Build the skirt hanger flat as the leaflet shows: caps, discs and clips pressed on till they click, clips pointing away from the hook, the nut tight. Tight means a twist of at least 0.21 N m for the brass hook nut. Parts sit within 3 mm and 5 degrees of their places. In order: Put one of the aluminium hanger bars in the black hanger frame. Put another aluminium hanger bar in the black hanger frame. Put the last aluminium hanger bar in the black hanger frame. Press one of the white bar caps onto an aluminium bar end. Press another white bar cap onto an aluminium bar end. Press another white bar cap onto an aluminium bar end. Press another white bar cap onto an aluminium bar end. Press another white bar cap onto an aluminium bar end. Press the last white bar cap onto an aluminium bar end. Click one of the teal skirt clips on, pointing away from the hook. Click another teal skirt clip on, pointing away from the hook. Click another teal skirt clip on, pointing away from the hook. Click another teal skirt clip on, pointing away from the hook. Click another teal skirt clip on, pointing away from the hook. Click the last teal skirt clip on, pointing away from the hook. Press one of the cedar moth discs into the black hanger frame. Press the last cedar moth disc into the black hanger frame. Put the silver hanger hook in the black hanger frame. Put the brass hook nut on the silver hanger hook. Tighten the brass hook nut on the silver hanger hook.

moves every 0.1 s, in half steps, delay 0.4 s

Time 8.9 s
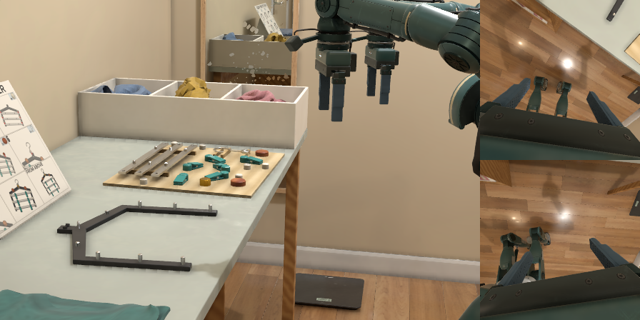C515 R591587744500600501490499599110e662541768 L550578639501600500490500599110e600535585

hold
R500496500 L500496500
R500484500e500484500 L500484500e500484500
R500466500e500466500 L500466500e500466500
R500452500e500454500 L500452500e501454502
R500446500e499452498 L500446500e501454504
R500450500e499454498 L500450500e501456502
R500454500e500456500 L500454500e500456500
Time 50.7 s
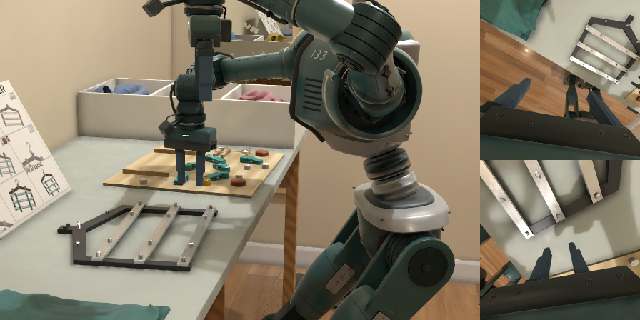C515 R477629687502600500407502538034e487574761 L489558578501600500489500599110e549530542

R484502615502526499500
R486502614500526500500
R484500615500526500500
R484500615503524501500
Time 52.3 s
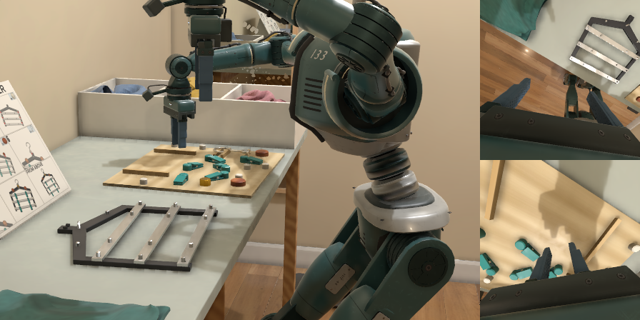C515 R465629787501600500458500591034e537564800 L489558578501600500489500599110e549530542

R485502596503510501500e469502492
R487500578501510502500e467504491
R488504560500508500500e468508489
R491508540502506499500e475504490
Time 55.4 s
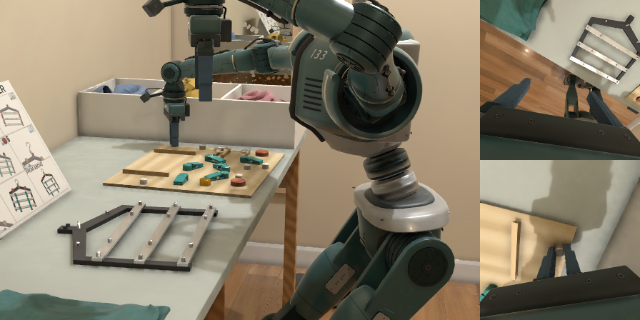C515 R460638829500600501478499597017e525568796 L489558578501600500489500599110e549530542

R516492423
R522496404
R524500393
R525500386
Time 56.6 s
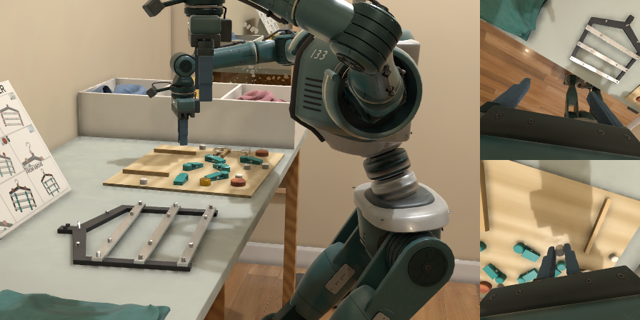C515 R468628787500600502478498598017e539562801 L489558578501600500489500599110e549530542

R523500385
R521498385
R525500386
R523500386
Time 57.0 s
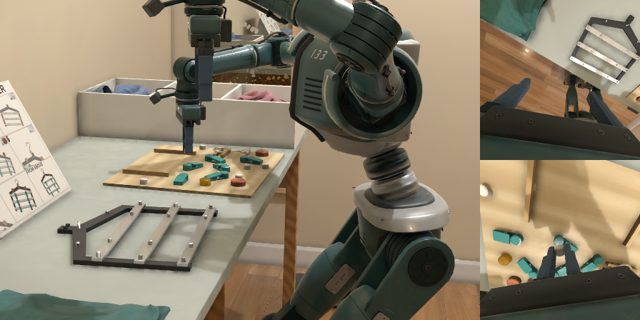C515 R473628763501600501478499598017e534565799 L489558578501600500489500599110e549530542

R523500386e416516448
R523500385
R523498385
R523500386
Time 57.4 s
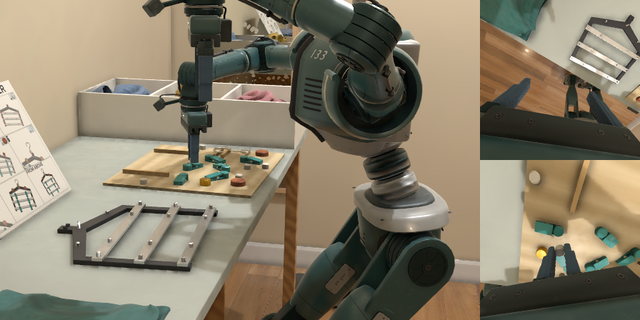C515 R478628735501600501478499598017e521568794 L489558578501600500489500599110e549530542

R523500386
R522500387498500501500
R520500390
R521500396e449508404
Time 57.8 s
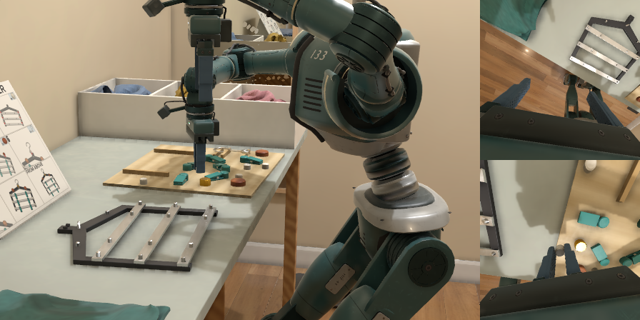C515 R482628711502600501478499598017e503572781 L489558578501600500489500599110e549530542

R517500415
R512502436
R507508463
R504514481
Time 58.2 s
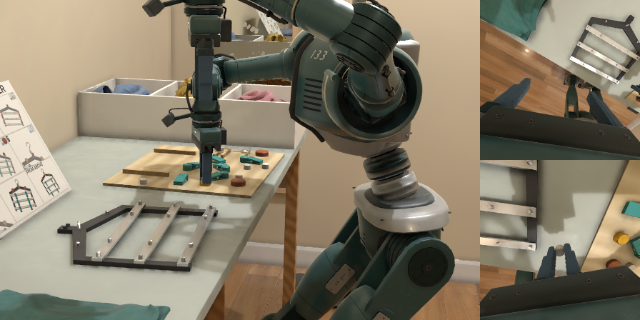C515 R486628690501600501478500598017e488576761 L489558578501600500489500599110e549530542

hold
hold
R500500500
hold
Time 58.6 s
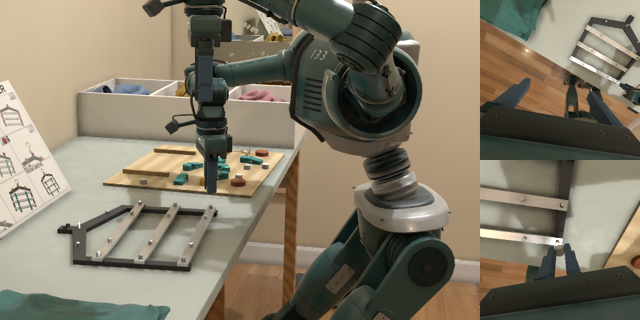C515 R489629673502600501478500598017e482577747 L489558578501600500489500599110e549530542

hold
R500514500500502500500
R498526501
R499528503
R498522501
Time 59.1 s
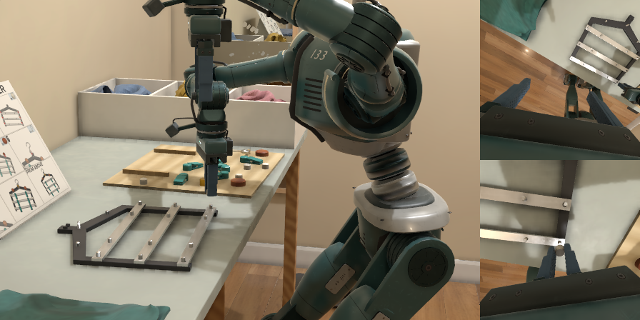C515 R489631672501600500478500598017e482578746 L489558578501600500489500599110e549530542

R500518500
R500518500
R500520500
R500520500
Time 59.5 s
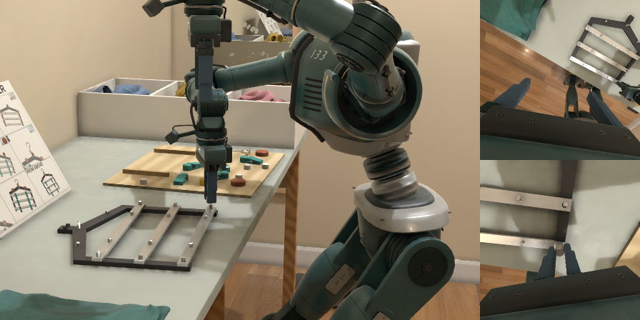C515 R489635673502600500479500598017e483580746 L489558578501600500489500599110e549530542

R498518501
R498516501
R498510501
R500502500
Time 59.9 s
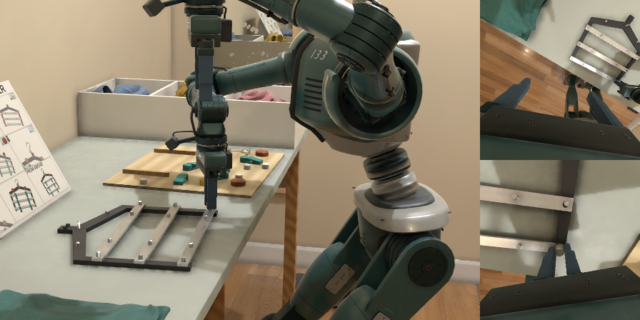C515 R489638673501600500479500598017e483582746 L489558578501600500489500599110e549530542

R500494500
R500486500
hold
R500492500
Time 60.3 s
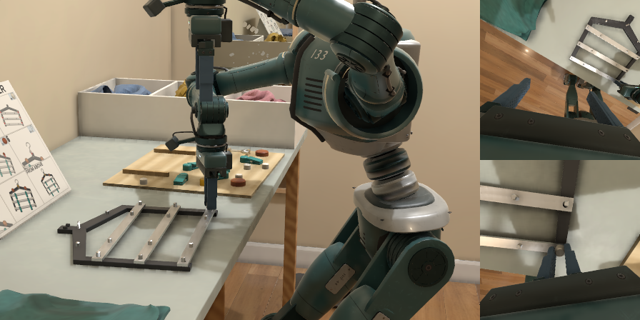C515 R489638673501600500479500598017e483582746 L489558578501600500489500599110e549530542

hold
hold
hold
R500504500
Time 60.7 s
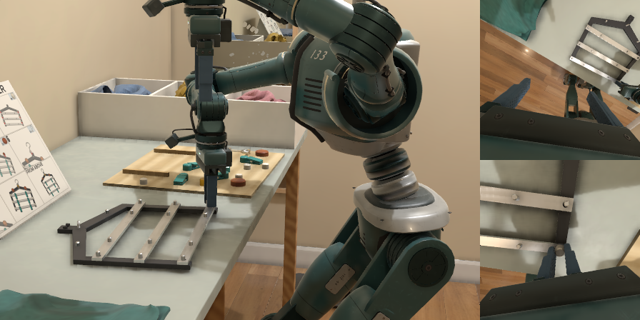C515 R489637672502600500479500598017e483581746 L489558578501600500489500599110e549530542

R500508500500500500512
R500508500
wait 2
R500498500
R500488500
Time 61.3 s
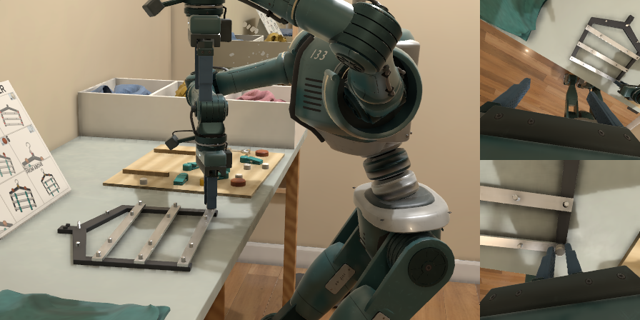C515 R489638673502600500479500598025e483582746 L489558578501600500489500599110e549530542

R501476502
R500464511
R498460522500500500504
R497472544
R496486563e521480567
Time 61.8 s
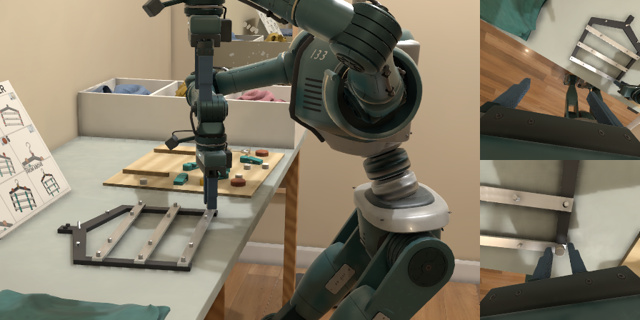C515 R489638673502600500479500598029e483582746 L489558578501600500489500599110e549530542

R495496588
R493500605
R494502614
R494502615
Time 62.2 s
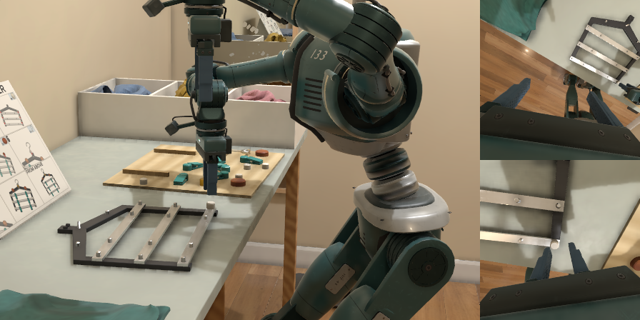C515 R489630677501600500479500598033e484578751 L489558578501600500489500599110e549530542

R494502615
R493500616
R491500617
R493500616
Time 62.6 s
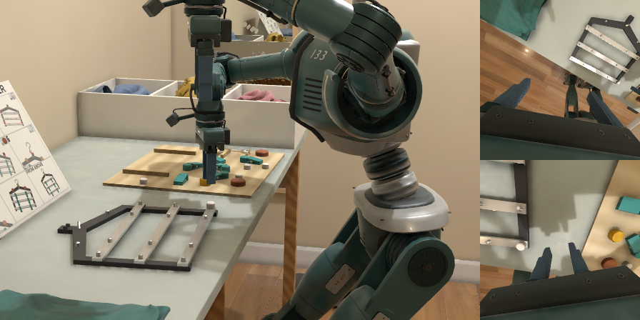C515 R488629698501600500479501598033e494575772 L489558578501600500489500599110e549530542

R493502616
R493502616
R491500617
R491500617
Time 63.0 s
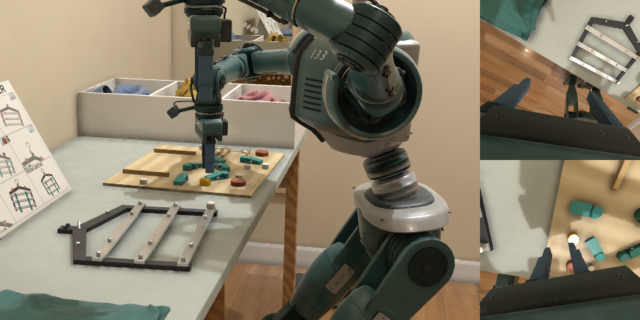C515 R486629722501600500479501598033e515570790 L489558578501600500489500599110e549530542

R491500617
R493502616
R493502616
R491502617
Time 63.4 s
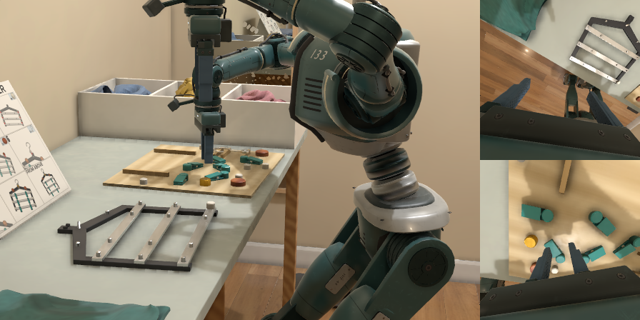C515 R485629747501600500479500598033e535564800 L489558578501600500489500599110e549530542

R491500617e531496503
R491500617
R491500617
R492502614
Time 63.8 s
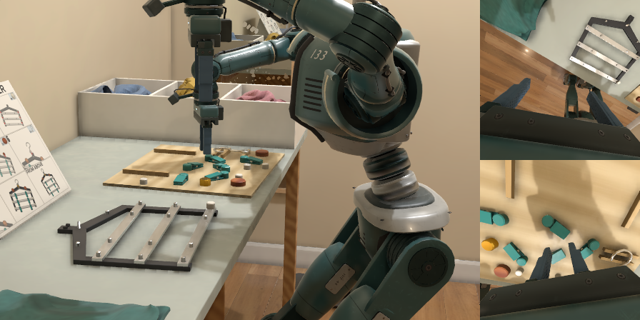C515 R484629771501600500479500598033e549559802 L489558578501600500489500599110e549530542

R492502610
R492500603
R493500584
R494502562
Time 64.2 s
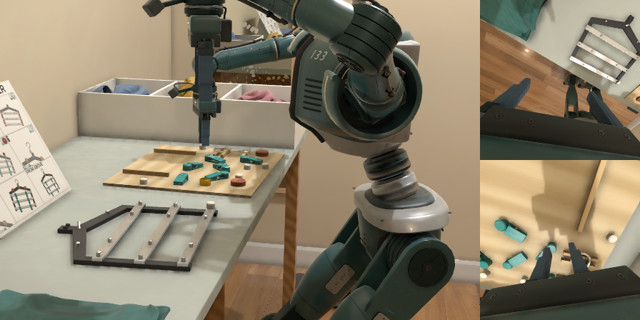C515 R483629796501600500479500598033e554558802 L489558578501600500489500599110e549530542

R496508536
R497514516
R500512504
R499504503500502500500
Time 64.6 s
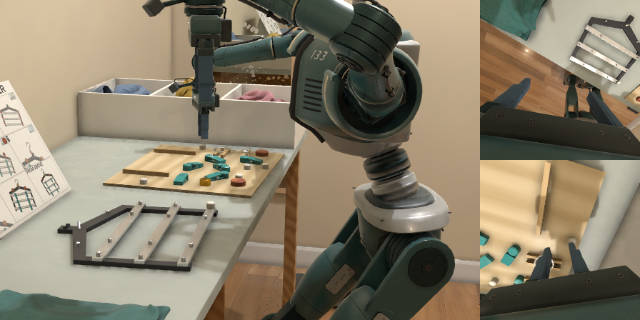C515 R482629817501600500479500598033e552559802 L489558578501600500489500599110e549530542

hold
hold
hold
R500516500
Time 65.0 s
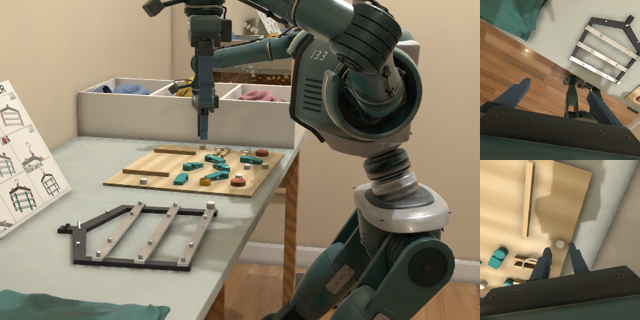C515 R481631822501600501479499598033e550559802 L489558578501600500489500599110e549530542

R503532501
R503538501
R501532502500502500500
R500520500
hold
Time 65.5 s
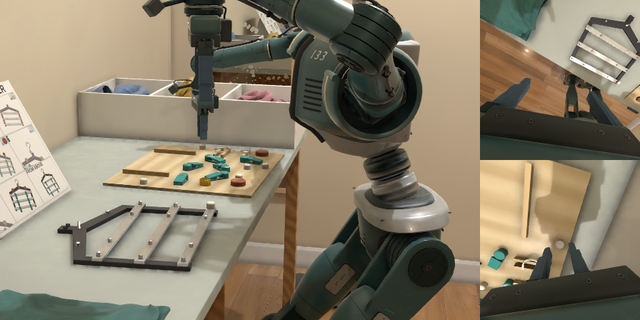C515 R481632822500600501479499598033e550560802 L489558578501600500489500599110e549530542

hold
R500498500500500500476
hold
hold
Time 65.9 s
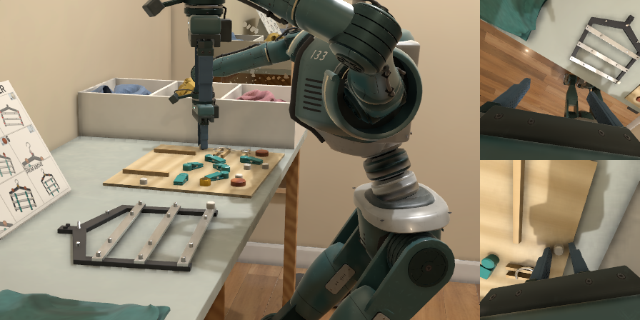C515 R482639823501600501480499598033e549560802 L489558578501600500489500599110e549530542

hold
hold
hold
hold
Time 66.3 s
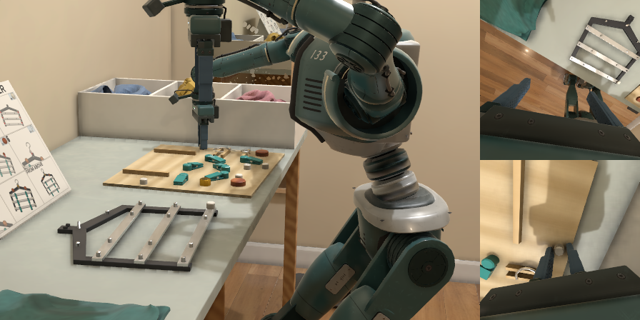C515 R482639823501600501480499598021e549560802 L489558578501600500489500599110e549530542

R500490500
R499476498
R500458496
R500450487
R499460470
R497478448
